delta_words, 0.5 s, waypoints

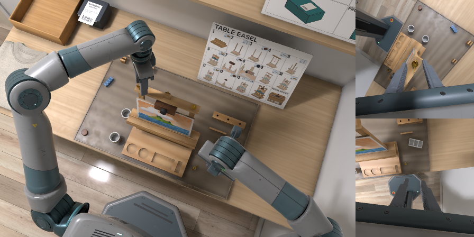R 122 1089 151, 0 100 0, 80 0 -60, 34. L -128 1099 441, -8 98 -20, -34 16 93, 44. Camera 1455, 0 96 28, 100 0 0

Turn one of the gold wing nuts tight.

R right 0 L left 1 ccw 1 close 40
